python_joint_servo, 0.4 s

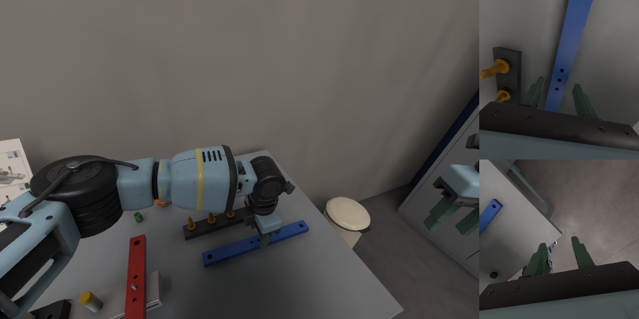R joints 135 77 -98 119 -80 98 -128, 398 -384 220, 1 0 -100, -15 -99 0, 45. L joints 109 2 -99 78 87 -80 7, 486 -53 48, 0 0 -100, -94 -34 0, 52. Torso joints 431. Base. Camera 187 0 534, 79 0 -61, 0 -100 0
right.servo_j([2.359, 1.343, -1.717, 2.084, -1.393, 1.710, -2.239])
right.gripper.move(0.045)
left.servo_j([1.906, 0.036, -1.732, 1.364, 1.526, -1.393, 0.116])
left.gripper.move(0.052)
torso.move(0.431)
base.move(0.000, 0.000, 0.000)

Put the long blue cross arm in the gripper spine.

right.servo_j([2.360, 1.343, -1.716, 2.085, -1.393, 1.710, -2.238])
left.servo_j([1.851, 0.022, -1.757, 1.327, 1.484, -1.356, 0.095])
